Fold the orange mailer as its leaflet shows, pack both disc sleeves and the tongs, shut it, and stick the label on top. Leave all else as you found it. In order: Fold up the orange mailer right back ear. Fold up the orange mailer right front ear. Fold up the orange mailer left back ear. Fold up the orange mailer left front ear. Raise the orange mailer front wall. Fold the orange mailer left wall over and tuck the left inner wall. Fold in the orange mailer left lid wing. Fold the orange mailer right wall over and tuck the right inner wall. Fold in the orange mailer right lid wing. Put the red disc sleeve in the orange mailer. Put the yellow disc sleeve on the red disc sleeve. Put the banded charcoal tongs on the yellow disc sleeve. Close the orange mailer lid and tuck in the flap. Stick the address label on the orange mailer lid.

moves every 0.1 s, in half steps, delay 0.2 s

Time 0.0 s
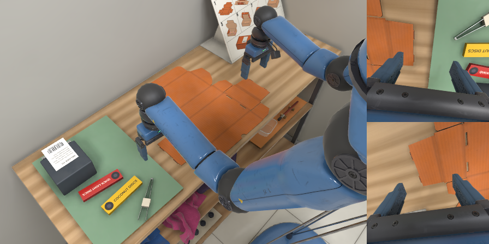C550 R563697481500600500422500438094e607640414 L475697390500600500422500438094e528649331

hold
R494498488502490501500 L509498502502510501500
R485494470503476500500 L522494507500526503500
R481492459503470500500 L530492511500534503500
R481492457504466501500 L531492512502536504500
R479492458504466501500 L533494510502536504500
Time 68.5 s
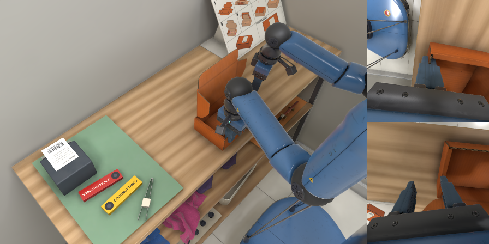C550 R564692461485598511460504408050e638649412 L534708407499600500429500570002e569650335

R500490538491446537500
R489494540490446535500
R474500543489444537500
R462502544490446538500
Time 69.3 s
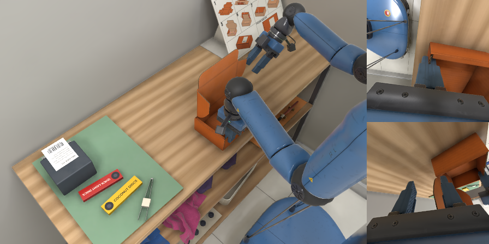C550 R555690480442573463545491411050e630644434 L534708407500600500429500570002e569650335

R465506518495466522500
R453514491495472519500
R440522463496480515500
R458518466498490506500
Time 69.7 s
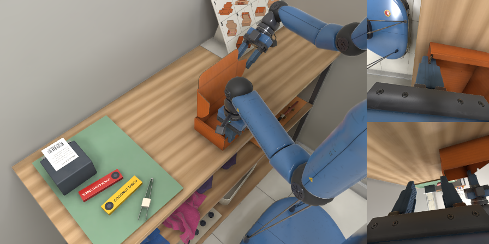C550 R546691484442560445568498427050e620633450 L534708407499600500429500570002e569650335

R486506486500496500500
hold
R502502501
hold
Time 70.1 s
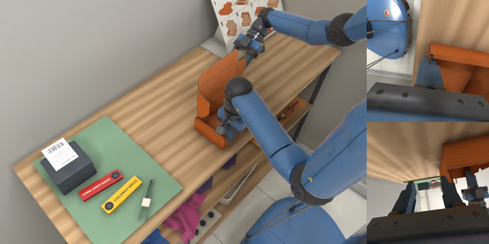C550 R541693479443558441572500431050e616631452 L534708407500600500429500570002e569650336

R500502500
R512500494500502500500
R527500485
R529500477
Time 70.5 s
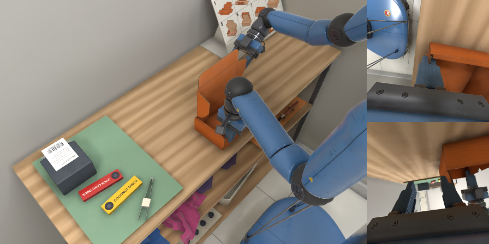C550 R542693479443558441572500430050e617632451 L534708407500600500429500570002e569650336

R522496472
R511488463
R500482454
R486478450
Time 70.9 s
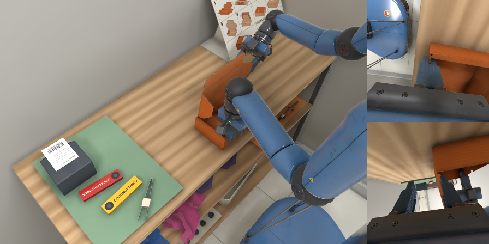C550 R547692473443558442571500430049e623639442 L535708407499600500429499570002e569650335

R473476453
R467484464
R467494474
R468500482
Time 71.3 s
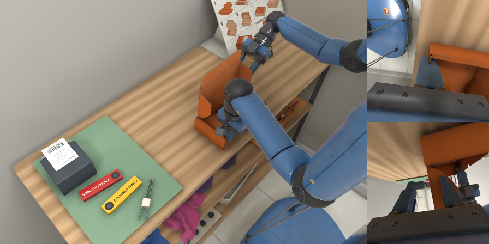C550 R543688464443558442571500430050e624642435 L534707407500600501428499569002e569650335

R469500488499502502460
R482500488500502500460
R497502485500500500460
R502502488
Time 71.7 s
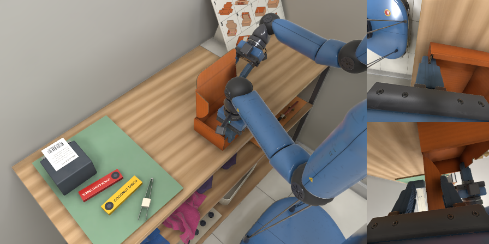C550 R538688460443558442571500430050e623642434 L534708407499600500428500569002e569650335

hold
R497502500498500499461
hold
hold
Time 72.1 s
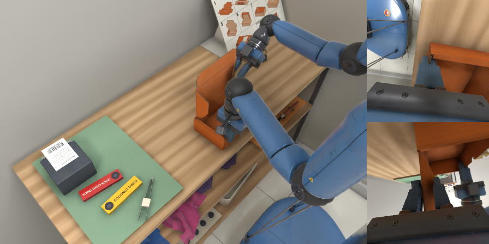C550 R538688459443557441571500430010e623642433 L534708407499600500428500569002e569650335

R498500503502502501540
R498500503502504501540
R496502502502504501540
R495502503502504501540
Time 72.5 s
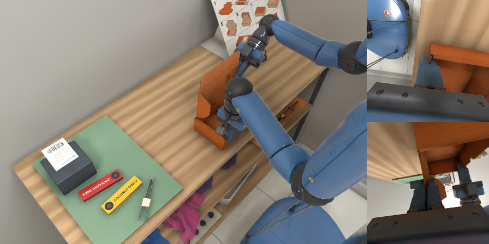C550 R538688459444557440572499431007e623642434 L534708407499600500428500570002e569650335

R496502502500504500534
R499500502500502500500
hold
hold
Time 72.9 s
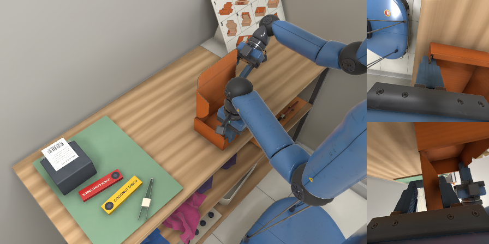C550 R538688459443557441571500430047e623642433 L534708407499600500428500570002e569650335

R499498502
R513486516
R529470531
R536464539
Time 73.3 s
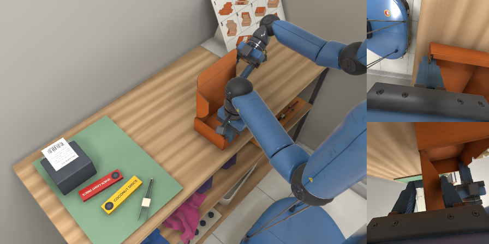C550 R539686460443557442571500430050e624642434 L534708407499600500428500570002e569650335

R535464540
R520476526
R507492508
hold
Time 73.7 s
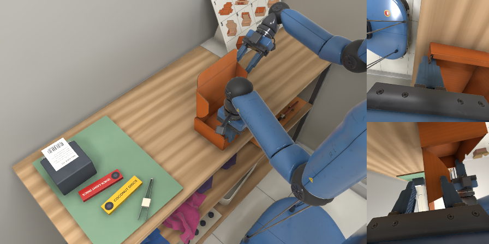C550 R547679468442557442571500430050e626642436 L534708407499600500428500570002e569650335

hold
hold
hold
R540516511514500488540 L502510497501500498518
R582532519530502475540
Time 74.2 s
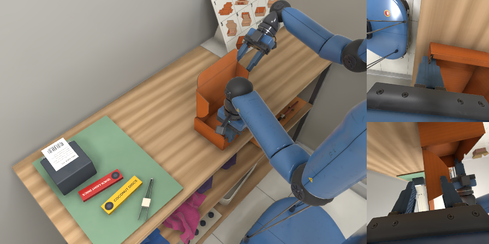C550 R547679468442557442571500430050e626642436 L534708407499600500429500570002e569650336

R598536521534502473540
R598534521535502475540
R598534521535502472540 L501502498
R598534524535502472529 L500488497
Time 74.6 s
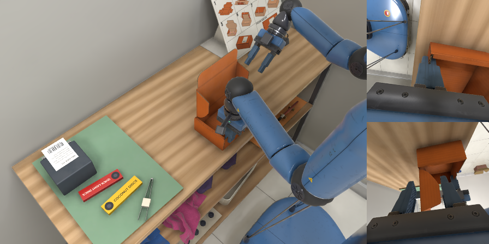C550 R564685471453577456570503429058e634647427 L534708407499600500429499570008e569650335

R598534524535502472500 L498456499
R594530520533502475500 L498432496500498500500
R558516513521500483500 L489428481503484500500
R522506505 L476438463506468499500
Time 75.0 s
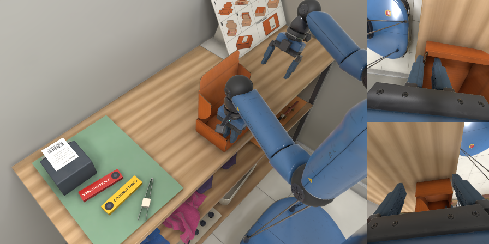C550 R585693476470593479570507429094e641649417 L534701407500600500428500570020e569650335

L464460446508456499500
L456478437510448500540
L454484433512444502540
L454486433512444502540
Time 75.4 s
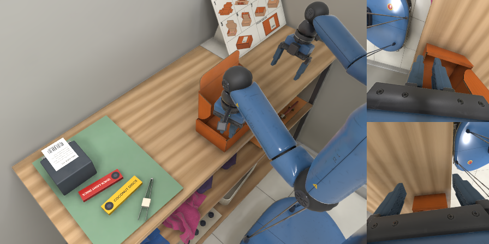C550 R591694477475596485570507429094e642649416 L528690398500600506413497549020e572650329

L454486433509444502540
L454486433509444502540
L454486433510444500540
L452486432510444500538
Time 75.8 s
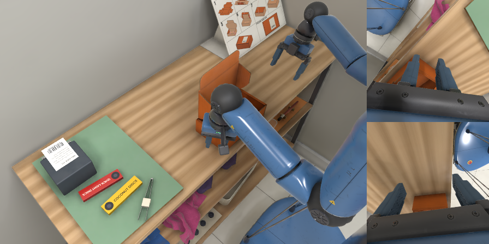C550 R591694477475596485570507429094e642649416 L517686383495599513400494507049e578650323

L451486433510444503500
L452486432510444503500
L452486432509444502500
L452486432509446502500
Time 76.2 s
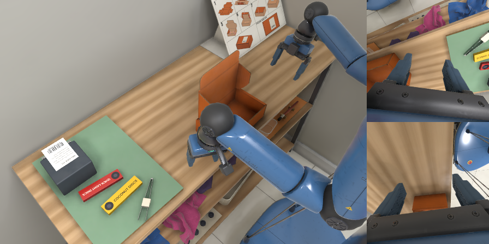C550 R590694477475596485570507429094e642649416 L507683368488598518407495464077e582650323

L452484432510446500500
L454486436510448500500
L473492460504468501500
L492498488
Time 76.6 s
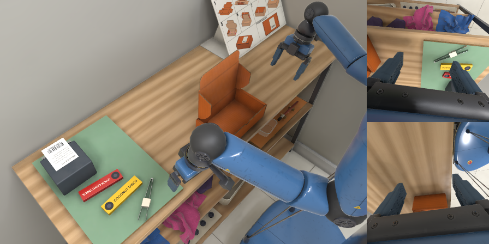C550 R591694477475596485570507429094e642649416 L496680353480596519430500428094e581650325

L500500500
hold
L500500500500500500500
L500500500
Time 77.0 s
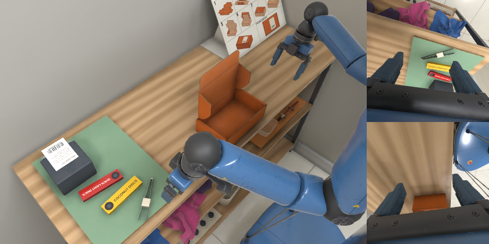C550 R590694477475596485570507429094e642649416 L493679350478596518437500422094e580650326

R498494499 L500496500
R500482500e500482500 L500482500e503482500
R500466500e500464500 L500466500e503464500
R500460500e500456500 L501460498e503456500
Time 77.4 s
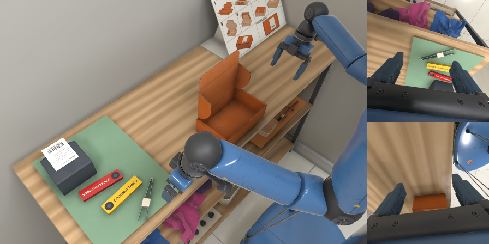C550 R590693477475596485570507429094e642648416 L493678350478596518437500422094e580648326

R501466498e501464498 L501466498e503464500
R501478498e501476498 L500478500e503476500
R500492500
hold
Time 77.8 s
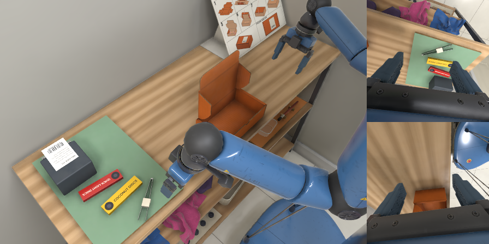C550 R590685477475596485570507429094e642640416 L493670350478596518437500422094e581640326

hold
hold
hold
B500502499
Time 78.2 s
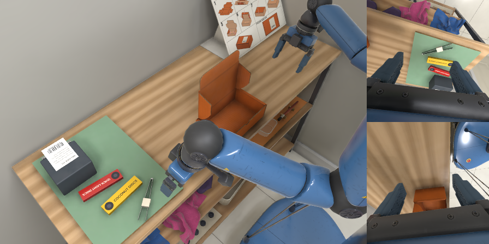C550 R590685477475596485570507429094e642640416 L493670350478596518437500422094e581640326

B501511495
B503525491
B505538487
B506546484
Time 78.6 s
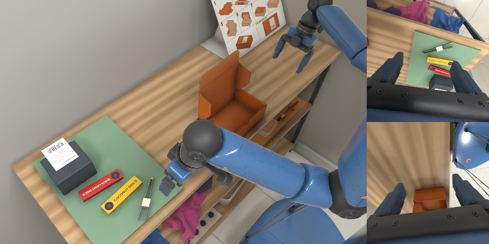C550 R590685475474595485569507428094e639640412 L491669350477596518436499423094e576640323

B506550482
B506549482
B505543484
B504532488
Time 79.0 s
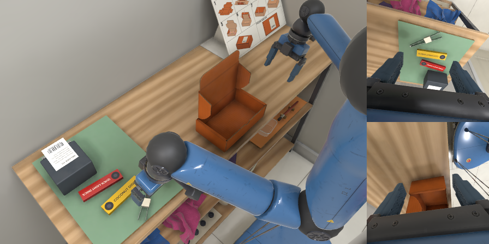C550 R577685462474596487565507425094e625640398 L472670341479596520432501427094e558640312

B502519492
hold
hold
hold
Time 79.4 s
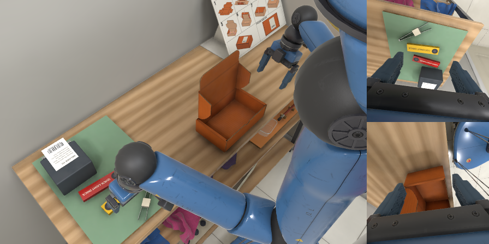C550 R573685457474596488563507423094e619640391 L464670339480596521430501429094e549640307

hold
hold
hold
hold
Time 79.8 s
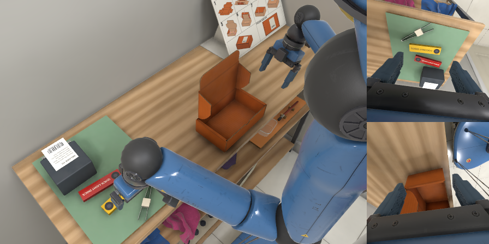C550 R574685458474596487563507423094e619640392 L466670340479596520430500428094e550640308

hold
hold
hold
L486512514494524501460
